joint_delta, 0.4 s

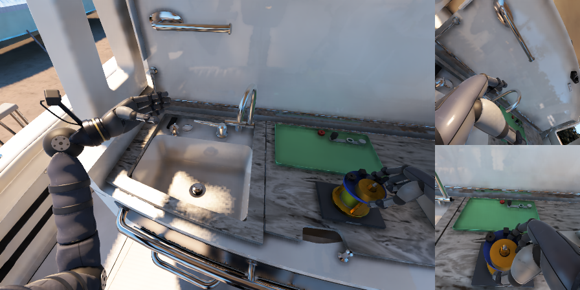R joints 88 102 -99 132 64 -36 72, 431 -339 121, 18 51 -84, 94 -34 -1, 45, tips 15 6 124, 15 88 125, 6 44 68, -10 41 61, -21 39 55. L joints 15 14 21 118 80 -70 55, 520 204 256, 14 -99 7, -99 -13 7, 96, tips 15 12 123, 21 -106 124, 4 -106 125, -13 -107 122, -28 -104 102. Torso joints 729. Base. Camera 130 10 541, 69 9 -72, 12 -99 0

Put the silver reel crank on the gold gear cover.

R525501578503590424467498t500502500i500497500m500500505r500500505l501500504 L500500500499500500500500 B500500500
